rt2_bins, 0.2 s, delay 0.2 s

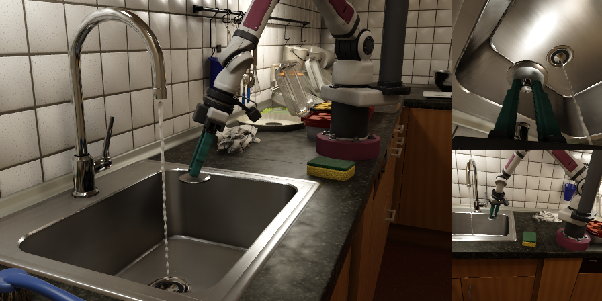R 479 129 900, 36 -7 -93, 17 99 0, 19. Camera 721 973 1164, -34 -91 -25, -94 35 0

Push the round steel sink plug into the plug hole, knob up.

0 145 148 104 128 127 155 254
